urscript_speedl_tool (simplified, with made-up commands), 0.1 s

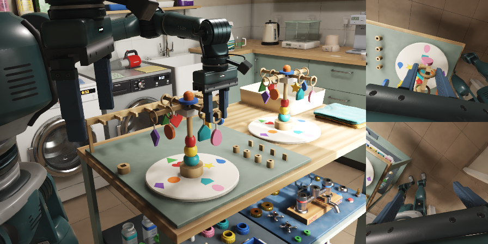R -124 135 418, 0 100 0, -6 0 -100, 110. L 73 284 821, 0 100 0, -80 0 -59, 37. Base. Camera 1372, -2 34 94, 100 5 0

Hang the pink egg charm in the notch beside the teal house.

right: speedl(in_tool([0.000, 0.000, 0.000, 0.00, 0.00, 0.00]), a=5)
right: rq_move(0)
left: speedl(in_tool([0.007, -0.001, 0.001, 0.00, 0.00, 0.00]), a=5)
left: rq_move(143)
set_base([0.000, 0.000, 0.00])
